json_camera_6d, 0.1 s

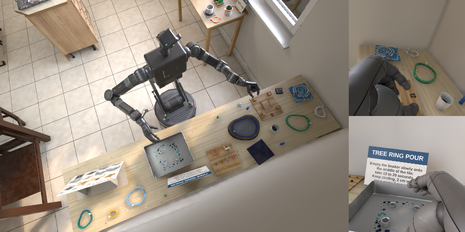R -128 139 1461, 72 40 57, 15 70 -69, 96, tips 15 -12 123, 21 106 124, 4 106 125, -13 107 122, -28 104 102. L 611 -160 1429, 44 85 28, -89 45 4, 13, tips 14 -27 125, 15 -67 125, 7 -43 74, -10 -40 66, -22 -39 59. Base. Camera 1588, -7 -33 -94
{"right": {"position": [-0.128, 0.139, 1.461], "rotation": [0.681, -0.583, -0.443, 0.152, 0.705, -0.693], "gripper": 0.096, "thumb": [0.015, -0.012, 0.123], "index": [0.021, 0.106, 0.124], "middle": [0.004, 0.106, 0.125], "ring": [-0.013, 0.107, 0.122], "little": [-0.028, 0.104, 0.102]}, "left": {"position": [0.611, -0.160, 1.429], "rotation": [0.090, 0.267, -0.959, -0.891, 0.452, 0.042], "gripper": 0.013, "thumb": [0.014, -0.027, 0.125], "index": [0.015, -0.067, 0.125], "middle": [0.007, -0.043, 0.074], "ring": [-0.010, -0.040, 0.066], "little": [-0.022, -0.039, 0.059]}, "base": [0.000, 0.000, 0.000]}

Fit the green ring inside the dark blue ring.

{"right": {"position": [-0.129, 0.139, 1.461], "rotation": [0.681, -0.582, -0.444, 0.152, 0.706, -0.692], "gripper": 0.096, "thumb": [0.015, -0.012, 0.123], "index": [0.021, 0.106, 0.124], "middle": [0.004, 0.106, 0.125], "ring": [-0.013, 0.107, 0.122], "little": [-0.028, 0.104, 0.102]}, "left": {"position": [0.635, -0.209, 1.414], "rotation": [0.061, 0.228, -0.972, -0.891, 0.452, 0.051], "gripper": 0.013, "thumb": [0.015, -0.027, 0.124], "index": [0.015, -0.067, 0.125], "middle": [0.007, -0.043, 0.074], "ring": [-0.010, -0.040, 0.065], "little": [-0.021, -0.039, 0.059]}, "base": [0.000, 0.000, 0.000]}
